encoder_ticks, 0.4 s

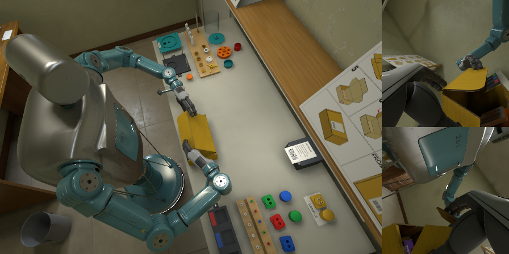R joints 37 33 -37 84 122 -87 -110, 389 -95 141, -4 71 -70, -57 56 60, 85, tips 15 -3 124, 21 97 126, 4 98 125. L joints 25 53 -46 110 136 -28 -84, 410 90 157, 18 -70 -69, -30 63 -72, 85, tips 15 4 125, 21 -97 126, 4 -97 126. Torso joints 341. Base. Camera 419 -429 993, -2 47 -88, 97 -20 -13
2465,2427,1626,3004,3432,1062,802,85,15,-3,124,21,97,126,4,98,125,2334,2649,1528,3297,3595,1730,1096,85,15,4,125,21,-97,126,4,-97,126,341,0,0,2048

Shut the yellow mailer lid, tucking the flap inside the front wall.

2356,2496,1654,3115,3445,1173,807,86,15,-4,124,21,97,126,4,97,126,2271,2616,1565,3250,3629,1656,1031,85,15,4,125,21,-97,126,5,-97,126,340,0,0,2048
